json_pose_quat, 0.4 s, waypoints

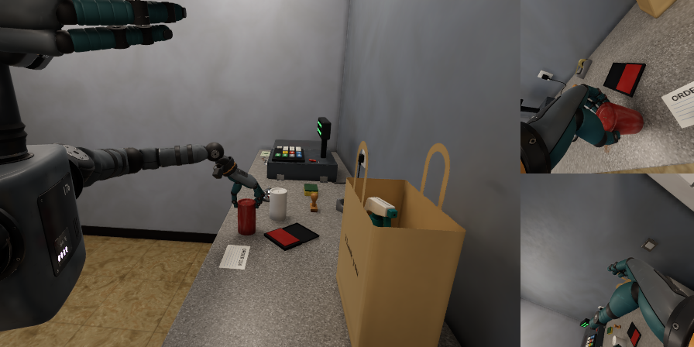R 251 -157 604, 55 82 16, 83 -55 -4, 96, tips 15 -12 123, 21 106 124, 4 106 125, -13 107 122, -28 104 102. L 507 451 109, 4 18 -98, -98 22 0, 58, tips 15 -11 125, 21 -83 125, 4 -85 125, -12 -80 122, -27 -81 109. Camera 300 -471 517, 26 92 -30, 96 -27 1
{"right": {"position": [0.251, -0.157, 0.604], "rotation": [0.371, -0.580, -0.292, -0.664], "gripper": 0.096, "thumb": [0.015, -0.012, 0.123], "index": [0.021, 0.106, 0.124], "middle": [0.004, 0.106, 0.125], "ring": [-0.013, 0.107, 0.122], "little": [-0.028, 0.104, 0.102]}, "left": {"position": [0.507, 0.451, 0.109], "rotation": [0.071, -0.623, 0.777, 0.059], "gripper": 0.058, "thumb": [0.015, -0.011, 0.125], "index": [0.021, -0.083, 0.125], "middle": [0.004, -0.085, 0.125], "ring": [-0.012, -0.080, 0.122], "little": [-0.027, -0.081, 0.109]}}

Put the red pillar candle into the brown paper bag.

{"right": {"position": [0.252, -0.157, 0.604], "rotation": [0.371, -0.579, -0.292, -0.665]}, "left": {"position": [0.509, 0.443, 0.143], "rotation": [0.075, -0.623, 0.776, 0.059], "gripper": 0.043, "thumb": [0.016, -0.039, 0.119], "index": [0.020, -0.066, 0.123], "middle": [0.004, -0.075, 0.124], "ring": [-0.012, -0.076, 0.121], "little": [-0.027, -0.079, 0.109]}}
